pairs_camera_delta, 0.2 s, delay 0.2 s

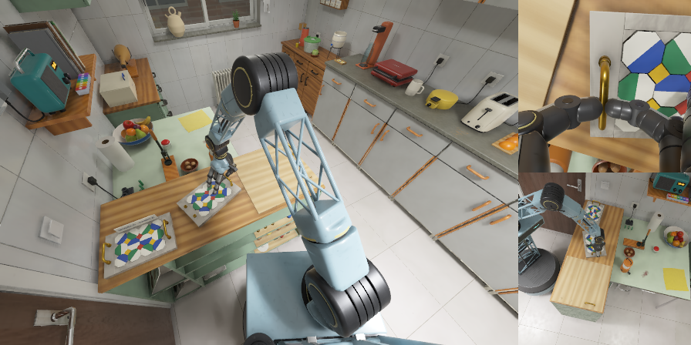R -188 26 1044, -1 61 79, -67 58 -46, 2, tips 0 -15 159, 30 106 172, 0 10 161, -30 96 176. Base. Camera 907, 0 -62 -79

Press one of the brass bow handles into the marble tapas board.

position x=+0 y=-1 z=-1 rotation rx=+0.1 ry=-0.1 rz=+0.0 grip=+3 thumb thumb_x=+0 thumb_y=-3 thumb_z=+0 index index_x=+0 index_y=+1 index_z=+0 middle middle_x=+0 middle_y=+2 middle_z=+0 ring ring_x=+0 ring_y=+5 ring_z=-2 | base forward=+0 left=+0 turn_left=+0.0
